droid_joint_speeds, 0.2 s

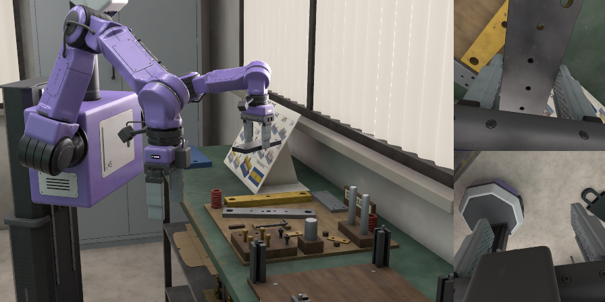R joints 165 -14 -33 111 44 -78 -18, 417 -384 1022, 0 0 -100, 0 -100 0, 94. L joints 123 77 72 114 59 124 -124, 434 348 973, 1 0 -100, -89 46 -1, 58. Torso joints 657. Base. Camera 816 -1388 1404, -26 93 -25, 96 27 0

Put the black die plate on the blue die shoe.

[0.00, 0.00, 0.00, 0.00, 0.00, 0.00, 0.00, 0.00, 0.25, 0.98, 0.01, 0.42, -0.81, 0.87, -0.50, 0.49, 0.000, 0.000, 0.000, 0.00]
